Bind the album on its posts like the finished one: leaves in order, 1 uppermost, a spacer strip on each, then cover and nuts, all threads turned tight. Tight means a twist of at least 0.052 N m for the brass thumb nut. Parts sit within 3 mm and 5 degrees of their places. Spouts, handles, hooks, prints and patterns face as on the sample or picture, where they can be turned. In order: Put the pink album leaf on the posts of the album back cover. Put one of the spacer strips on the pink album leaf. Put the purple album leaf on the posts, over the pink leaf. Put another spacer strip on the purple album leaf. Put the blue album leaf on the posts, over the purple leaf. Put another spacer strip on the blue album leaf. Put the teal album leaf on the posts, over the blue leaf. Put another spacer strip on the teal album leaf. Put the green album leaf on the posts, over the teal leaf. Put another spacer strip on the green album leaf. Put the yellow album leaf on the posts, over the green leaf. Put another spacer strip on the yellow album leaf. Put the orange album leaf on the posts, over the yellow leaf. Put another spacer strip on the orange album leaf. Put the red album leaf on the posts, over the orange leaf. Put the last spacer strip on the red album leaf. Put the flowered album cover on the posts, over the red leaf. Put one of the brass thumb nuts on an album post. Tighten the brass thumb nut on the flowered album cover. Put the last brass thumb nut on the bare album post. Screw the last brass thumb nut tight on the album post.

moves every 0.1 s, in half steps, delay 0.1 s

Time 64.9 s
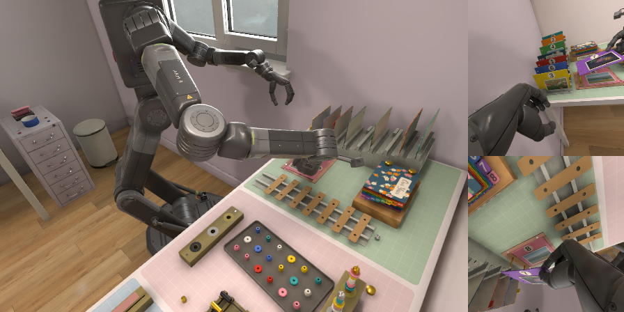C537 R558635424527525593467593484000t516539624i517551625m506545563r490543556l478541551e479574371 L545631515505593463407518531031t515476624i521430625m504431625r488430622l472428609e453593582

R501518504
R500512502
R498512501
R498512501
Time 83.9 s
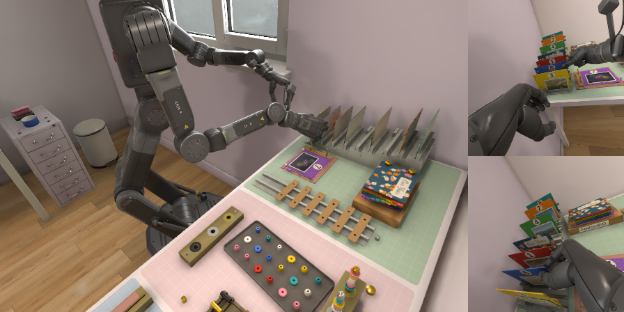C537 R579631469565542563567507426000t515538624i517550625m506544565r490541557l479541553e461616422 L545631515505593463407518531031t515476624i521430625m504431625r488430622l472428609e453593582

R493434494
R479442478e498492460
R454466453
R433488429
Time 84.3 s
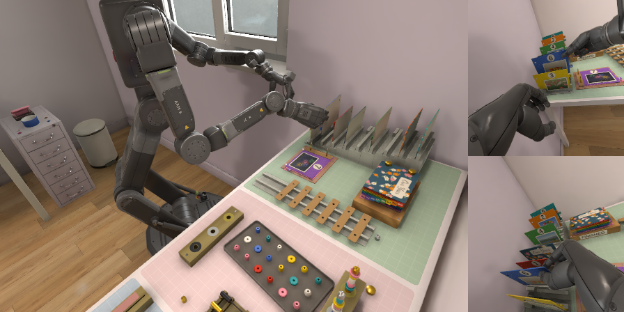C537 R576620466565542563567507426000t515538624i517550625m506545563r490542556l478542551e462615418 L545631515505593463407518531031t515476624i521430625m504431625r488430622l472428609e453593582

R423496421
R423498421e421476422
R423500421
R425498421502500500500
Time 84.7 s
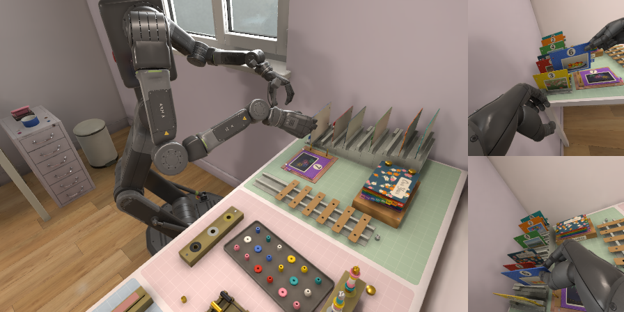C537 R561619450565542563567507426000t515538624i517550625m506545563r490542556l478542551e448612403 L545631515505593463407518531031t515476624i521430625m504431625r488430622l472428609e453593582

R426498419503500505500
R442500429509502515500e446446427
R471504453518504525500e495450431
R497506470527506538500
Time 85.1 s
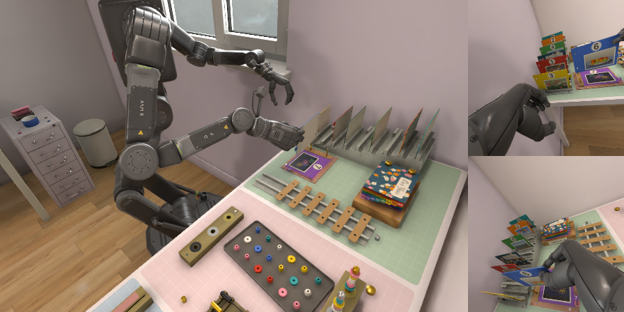C537 R548619435563544564566514426000t515538624i517550625m506545563r490542556l478542551e432603388 L545631515505593463407518531031t515476624i521430625m504431625r488430622l472428609e453593582

R510510478532508545500
R515508481535508548500
R513510483535508550500
R511508482535506550500e561450456
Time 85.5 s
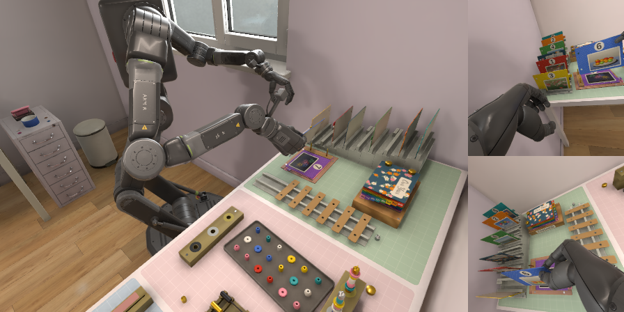C537 R550622430552546572552549430000t515538624i517550625m506545563r490542556l478542551e441594376 L545631515505593463407518531031t515476624i521430625m504431625r488430622l472428609e453593582

R511510482535506550500e559454463
R513510481537508551500e554462475
R511512482537508551500
R511510482535508550500
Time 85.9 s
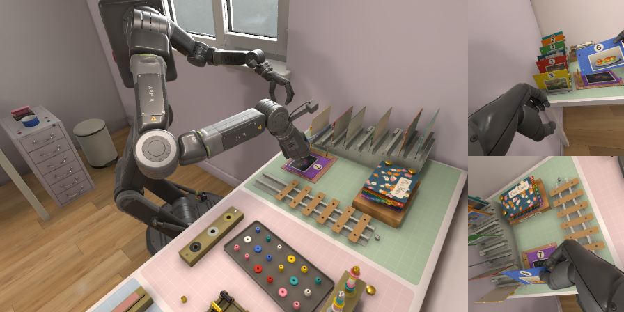C537 R552624426541544580525579444000t515538624i517550625m506545563r490542556l478542551e453586370 L545631515505593463407518531031t515476624i521430625m504431625r488430622l472428609e453593582

R511510482535506548500
R510510484536506546500
R510512486534506546500
R510518492529506540500
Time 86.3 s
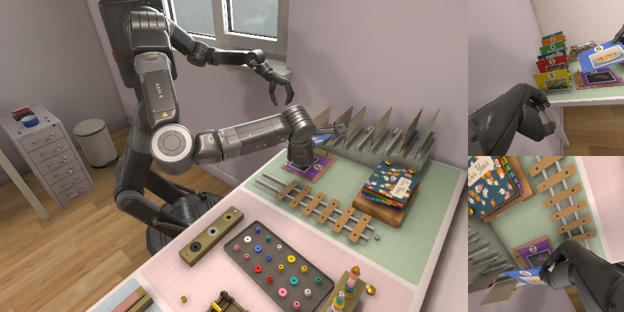C537 R554627423531535588494594465000t515538624i517550625m506545563r490542556l478542551e462584370 L545631515505593463407518531031t515476624i521430625m504431625r488430622l472428609e453593582

R512528501524506535500
R512536509518504527500
R511534513514502520500
R507524512509502513500
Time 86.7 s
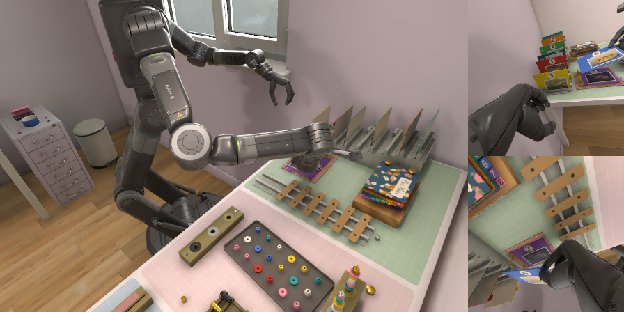C537 R557632423527527592471594481000t515538624i517550625m506545563r490542556l478542551e471586376 L545631515505593463407518531031t515476624i521430625m504431625r488430622l472428609e453593582

hold
R500500502
hold
hold
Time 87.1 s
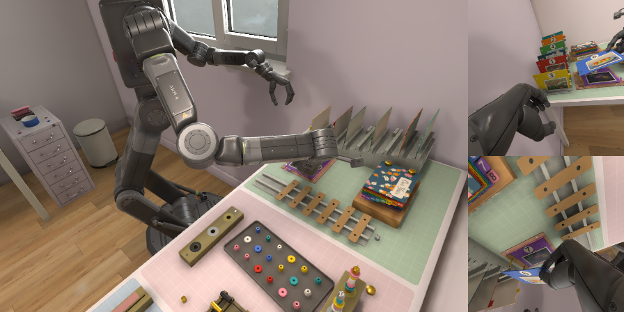C537 R558635424527525593467593484000t515538624i517550625m506545563r490542556l478542551e474588379 L545631515505593463407518531031t515476624i521430625m504431625r488430622l472428609e453593582

hold
R498498501
hold
hold
hold
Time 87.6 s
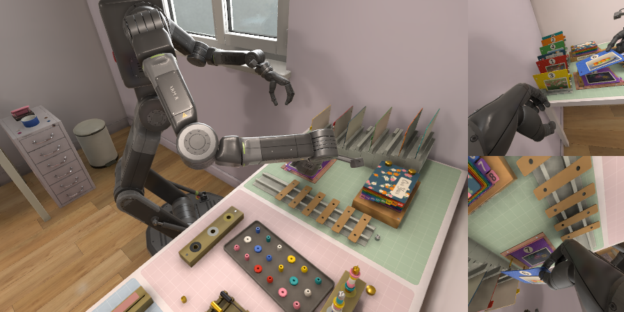C537 R558635424527526593467593484000t515538624i517550625m506545563r490542556l478542551e474588379 L545631515505593463407518531031t515476624i521430625m504431625r488430622l472428609e453593582

R499510504502500500500
R500522506505502503500
R500524506
R499518504
R500514502
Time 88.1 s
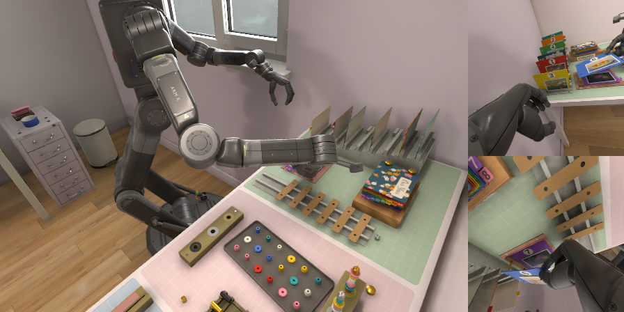C537 R558639425527524593465593486000t515538624i517550625m506545563r490542556l478542551e475590381 L545631515505593463407518531031t515476624i521430625m504431625r488430622l472428609e453593582

R498514501
R498512501
R498512501
R500516502
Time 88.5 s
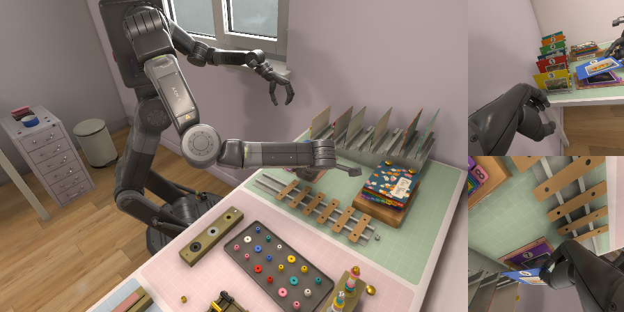C537 R558642425527524593465593486000t515538624i517550625m506545563r490542556l478542551e475591382 L545631515505593463407518531031t515476624i521430625m504431625r488430622l472428609e453593582

R499518504500500502500
R499522504497500503500
R500522502495500503500
R500514502
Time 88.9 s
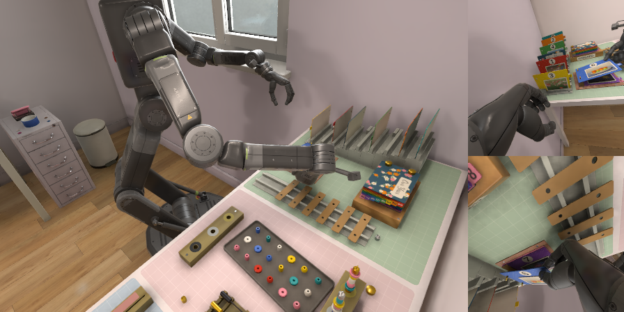C537 R558646425527525593464592486000t515538624i517550625m506545563r490542556l478542551e477592384 L545631515505593463407518531031t515476624i521430625m504431625r488430622l472428609e453593582

hold
hold
R498498501
R498498501500500502500
hold
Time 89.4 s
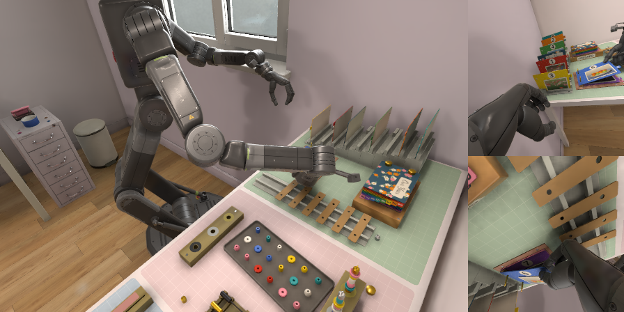C537 R558648425527526593464592485000t515538624i517550625m506545563r490542556l478542551e477593385 L545631515505593463407518531031t515476624i521430625m504431625r488430622l472428609e453593582

hold
Rt501506498i501494498r500501500
R498496500t500501500i500499500r500501500
R498494500498500501500t500499500i500501500r500499500
R496492499495500505500t500498500i500501500r500499500
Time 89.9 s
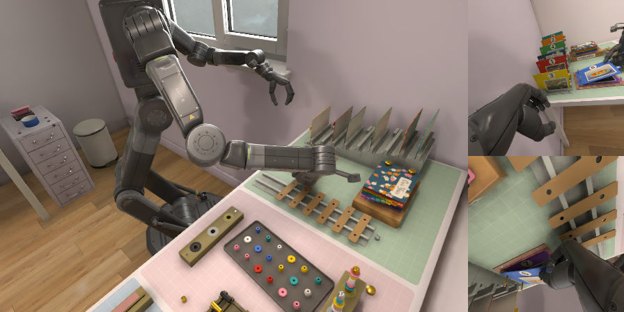C537 R558648425527526593463592485000t515538624i517551626m506545563r490543556l478542551e478592385 L545631515505593463407518531031t515476624i521430625m504431625r488430622l472428609e453593582

R490494491493500504500t500498500i500502500
R480494482493500504500t500498500i500503500
R473494475495500505500t500493500i499510500m500499503r500499502l500499501
R471488474494500507500t500494500i498510500m500500504r500499504l501497503
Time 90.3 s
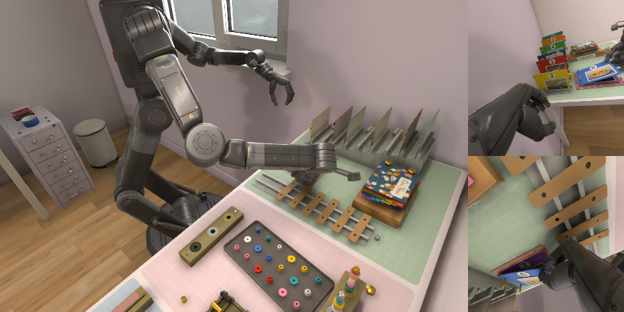C537 R557648423526531591460590481000t515535624i517553625m506545563r490542556l478542551e477591383 L545631515505593463407518531031t515476624i521430625m504431625r488430622l472428609e453593582

R472472472492500508500t500497500m500497505l501498505
R470456472487498511500i499503500m500499506r500500506l500499503
R470450472479492509500t500495500i499506500m500500505l500500502
R473452475472482503500t500494500i500507500m500501504r500500504l500500502
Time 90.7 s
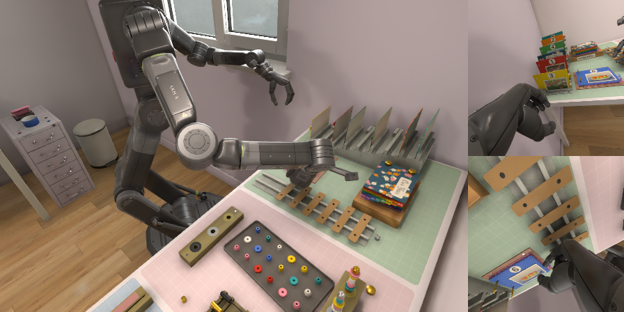C537 R551643417524538589455586475007t515530624i515562625m507542569r490540561l479539555e473587377 L545631515505593463407518531031t515476624i521430625m504431625r488430622l472428609e453593582

R482466483468470496500
R486478490465460491500m500500502r500500502l501500502
R489486495464454489500
R488488497464452487500l500500502
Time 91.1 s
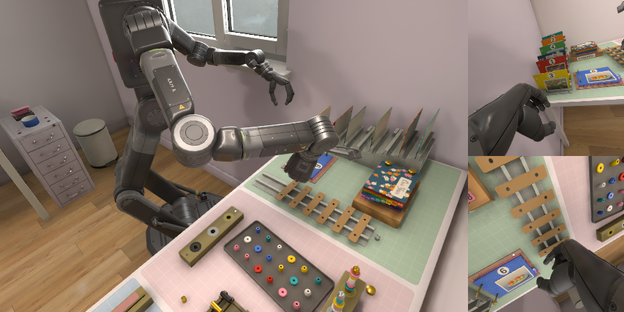C537 R547637413509556582463578450016t515525624i515569625m507543573r490540565l478539558e475579372 L545631515505593463407518531031t515476624i521430625m504431625r488430622l472428609e453593582

R488488497464452487500
R488488497462452486500l500500501
R488488497462454486500
R486488498462454486500
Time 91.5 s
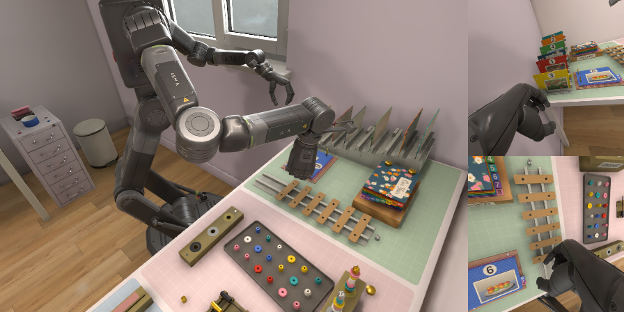C537 R544636411490576565492564424017t515524624i515569625m507543574r490540566l478539559e478575370 L545631515505593463407518531031t515476624i521430625m504431625r488430622l472428609e453593582

R486488498462454486500
R485490500462454486500
R484490500462454486500
R484490500462452486500
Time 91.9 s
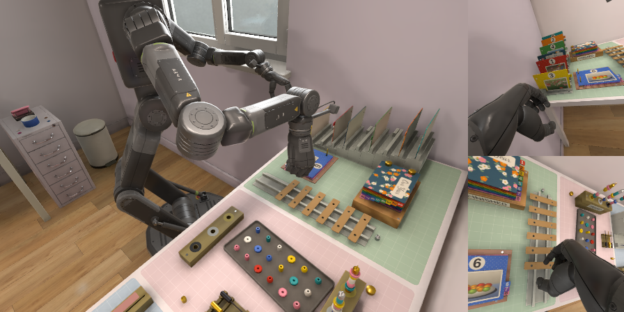C537 R541635409482591538524541412017t515524624i515569625m507543574r490540566l478539560e479572369 L545631515505593463407518531031t515476624i521430625m504431625r488430622l472428609e453593582

R484490500462454486500
R484492500464454487500
R482494499466456487500
R484500498469462490500
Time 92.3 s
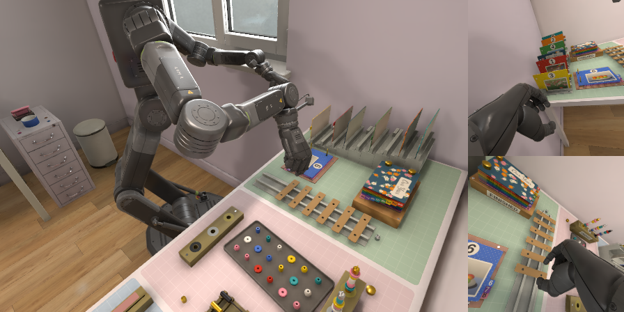C537 R538634408484598507555515418017t515524624i515569625m507543574r490540566l478539559e479570368 L545631515505593463407518531031t515476624i521430625m504431625r488430622l472428609e453593582

R486524498475470492500
R490550499481478493500
R493560502489486495500
R498550501
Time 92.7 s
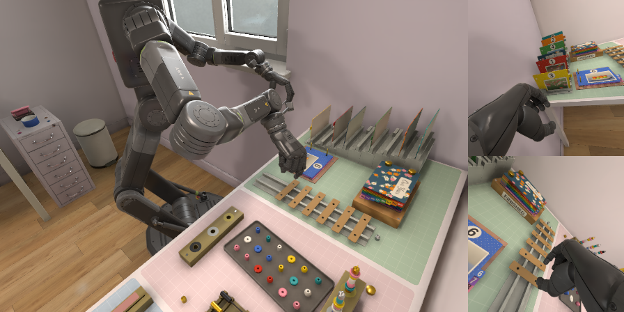C537 R536639406491599486573497431017t515524624i515569625m507543574r490540566l478539560e478571368 L545631515505593463407518531031t515476624i521430625m504431625r488430622l472428609e453593582

R498528501
hold
hold
hold
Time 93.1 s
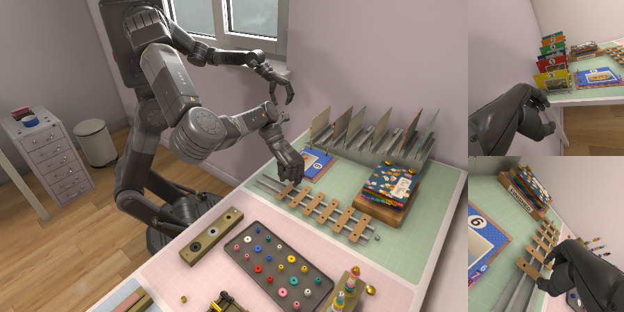C537 R536646406492598484574495433017t515524624i515569625m507543574r490540566l478539560e477575370 L545631515505593463407518531031t515476624i521430625m504431625r488430622l472428609e453593582

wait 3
R500516502500504500500
R497534503500508500500
R497542503500508500500
R498536501e503518513
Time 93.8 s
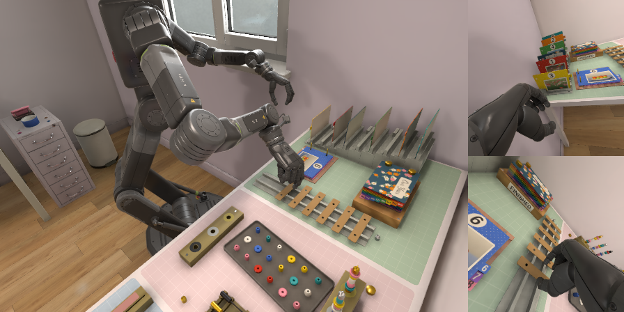C537 R536649407491598484573495431017t515524624i515569625m507543574r490540566l478539560e477577371 L545631515505593463407518531031t515476624i521430625m504431625r488430622l472428609e453593582

R500520502
R498506501
R498498501
Rt500502500i499497500
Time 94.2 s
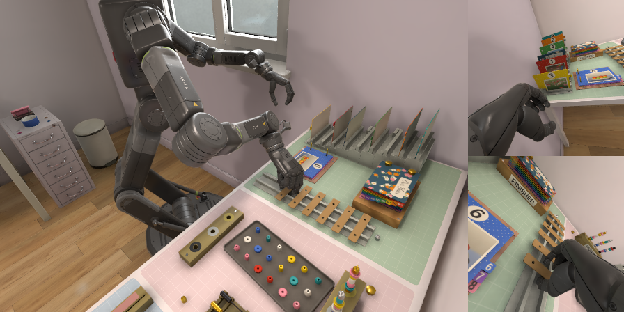C537 R536654407491598484571495430017t515524624i515569625m507543574r490540566l478539560e477580373 L545631515505593463407518531031t515476624i521430625m504431625r488430622l472428609e453593582

Rt501505500i500495500
Rt500505500i500495500
Rt500501500i500498500
Rt500501500i500498500m500500499r500500499l501500499
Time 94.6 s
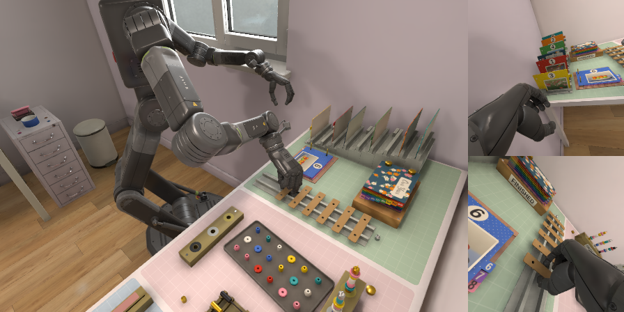C537 R536654407491598484571495430011t515528624i515565626m507543574r490540566l478539560e477580373 L545631515505593463407518531031t515476624i521430625m504431625r488430622l472428609e453593582

Ri500497500
Rm500500498r500500498
Rt500502499i500497499l500500499
Rt500503499
Rt500503500
hold
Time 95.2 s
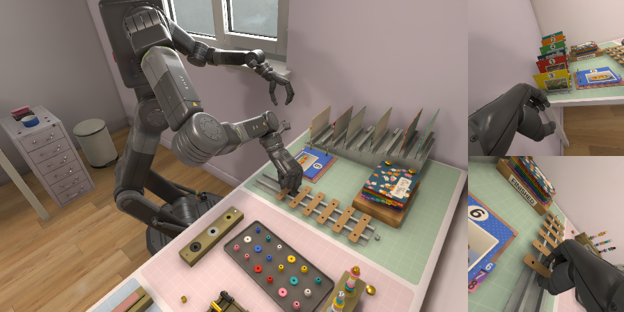C537 R536654407491598484571495430009t515528624i515563625m507543572r490540564l479539558e477580373 L545631515505593463407518531031t515476624i521430625m504431625r488430622l472428609e453593582

hold
R500476502
R500452502500498500500
R504436507499492498500
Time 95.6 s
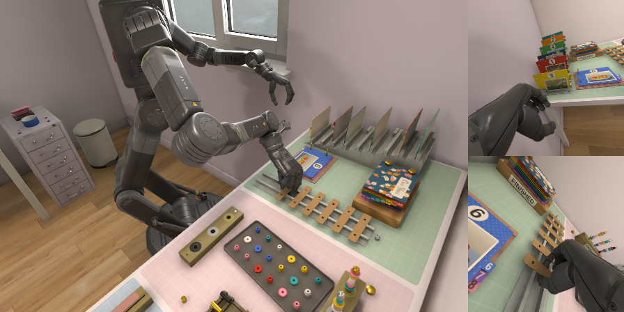C537 R536653407491598484571495430009t515529625i515563625m507543572r490540564l479539558e477579373 L545631515505593463407518531031t515476624i521430625m504431625r488430622l472428609e453593582

R509438515499484498500
R516456527499474498500t500502499
R524476537501464496500i500499500
R529490547501452494500m499500501
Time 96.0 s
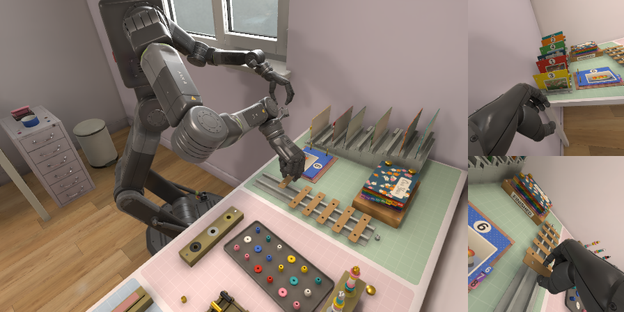C537 R538642409494598483578494438009t515529625i515563625m507543572r490540564l479539558e478574370 L545631515505593463407518531031t515476624i521430625m504431625r488430622l472428609e453593582

R534494552500444492500i500498500
R537492557500440492500
R539492559500438492500t500502500m500500499
R539494557500438492500
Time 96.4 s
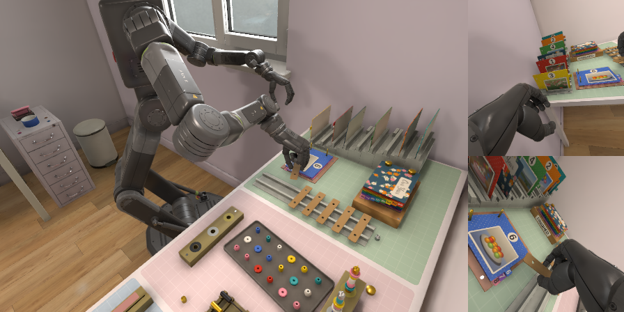C537 R545641420505598483595490470009t515529624i515564626m506543573r490540564l479539558e479573370 L545631515505593463407518531031t515476624i521430625m504431625r488430622l472428609e453593582

R541494558502436492500e513482497
R541494558502436492500
R541492558502436492500
R539494557500436492500m500500501
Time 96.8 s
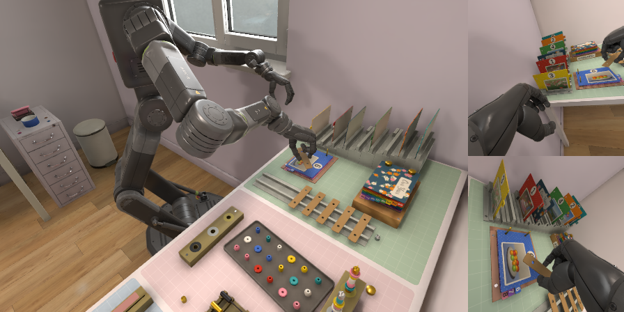C537 R554640431516598488598485513009t515529625i515564626m506543572r490540564l479539558e482571370 L545631515505593463407518531031t515476624i521430625m504431625r488430622l472428609e453593582

R538492553502440492500
R537494551502446492500
R535496548502450492500
R537504549501460494500r500500501
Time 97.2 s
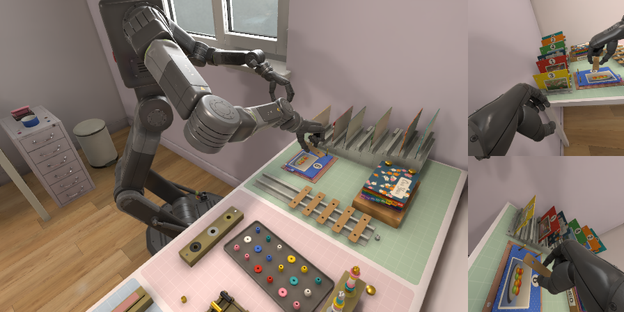C537 R562639442524597497583481552009t515529625i515564626m506543572r490540564l479539558e486569372 L545631515505593463407518531031t515476624i521430625m504431625r488430622l472428609e453593582

R540510547501470496500
R538512545500478498500l500500501
R532512537500484498500
R517506521500492498500
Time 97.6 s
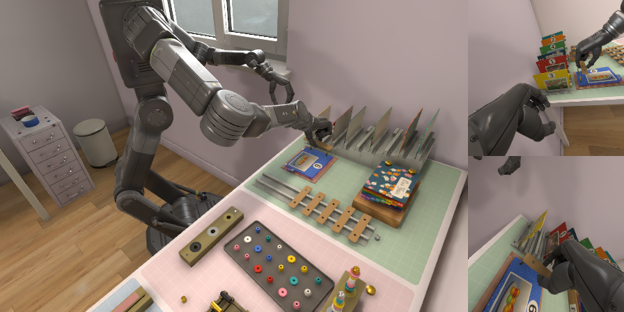C537 R570641452527596503568478570009t515529625i515564626m506543572r490540565l479539558e494570378 L545631515505593463407518531031t515476624i521430625m504431625r488430622l472428609e453593582

hold
hold
hold
hold
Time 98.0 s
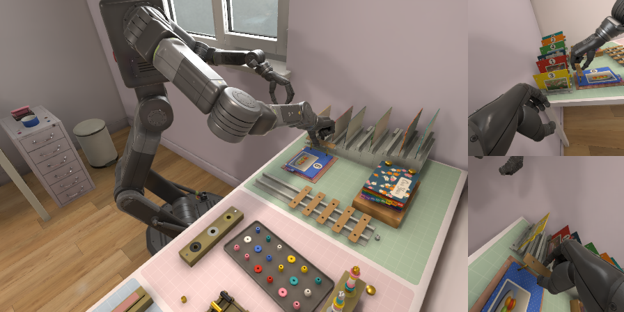C537 R573642455528596505566478572009t515529625i515564626m506543572r490540565l478539559e497570381 L545631515505593463407518531031t515476624i521430625m504431625r488430622l472428609e453593582

hold
hold
hold
R498510501
R498522501
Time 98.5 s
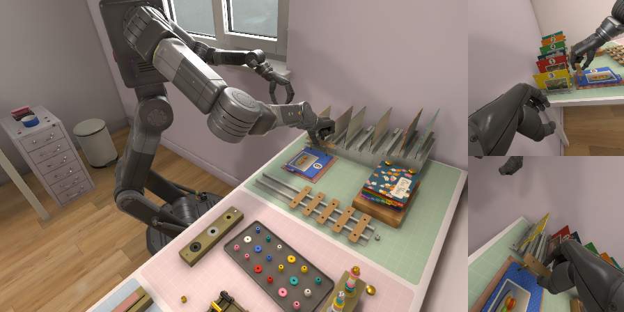C537 R573642455528596505566478572009t515529625i515564626m506543572r490540565l478539559e497570381 L545631515505593463407518531031t515476624i521430625m504431625r488430622l472428609e453593582

R497526503
R497518503
R498516501498502500500
R498514500
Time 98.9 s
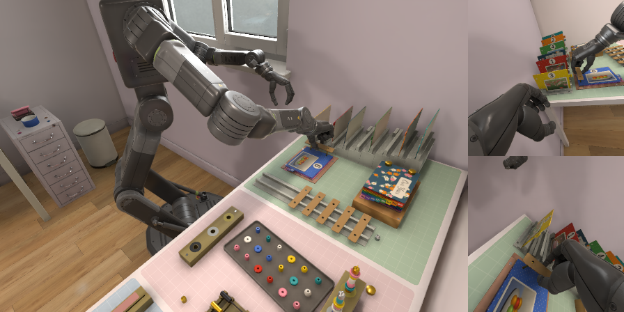C537 R573647455528596504566478572009t515529625i515564626m506543572r490540565l478539559e496573383 L545631515505593463407518531031t515476624i521430625m504431625r488430622l472428609e453593582

R498516501
R498516501t500501500i500499500
R498512501
Rt500499500i500501500
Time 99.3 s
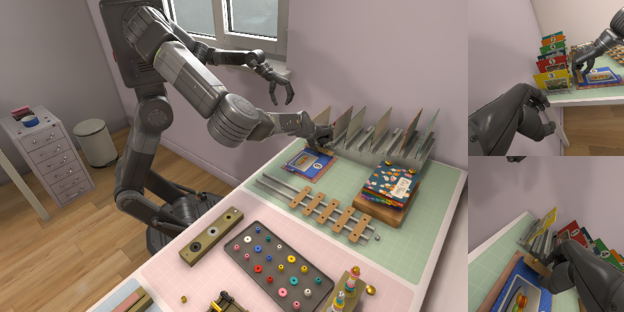C537 R573651455528596504566478572010t515529625i515564626m506543572r490540565l478539559e496575384 L545631515505593463407518531031t515476624i521430625m504431625r488430622l472428609e453593582

Ri500501500
Rt500498500i500502500
Rt500497500i500503500
Rt500495500i500506500
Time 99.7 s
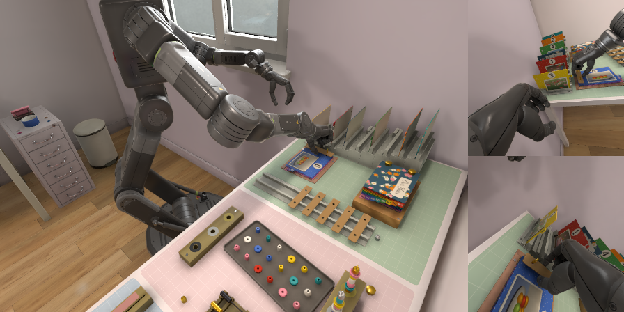C537 R573651455528596504566478572012t515527625i515565626m506543573r490540565l478539559e496576384 L545631515505593463407518531031t515476624i521430625m504431625r488430622l472428609e453593582

Rt500497500i500504500m500500501r500500501
Rl500500501
Rm500500501
Rm500500501
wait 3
R500478500t501503500i500497499
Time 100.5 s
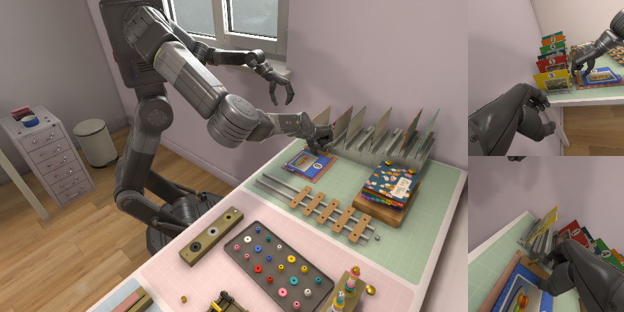C537 R573651455528596504566478572018t515524625i515570626m506543574r490540566l478539560e496576384 L545631515505593463407518531031t515476624i521430625m504431625r488430622l472428609e453593582

R500458498502502500500i500495499m500500499r500500499l501500499
R503448488510508501500i500496499m500500498
R505450479518516502500t500502500i500499500m500500501r500500501l501500500
R508450467526522504500t500502500i500499500m500500501r500500501
